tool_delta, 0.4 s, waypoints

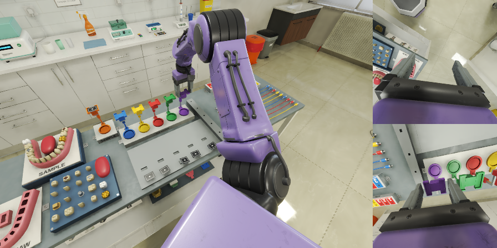R -12 484 646, 0 100 2, -86 1 -51, 62. L -533 307 -235, 0 100 0, -61 0 -80, 94. Base. Head -53 48. Camera 650, 0 75 66, 100 0 0

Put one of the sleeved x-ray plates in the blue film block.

R524500495500500499500 L500500500 B500500500
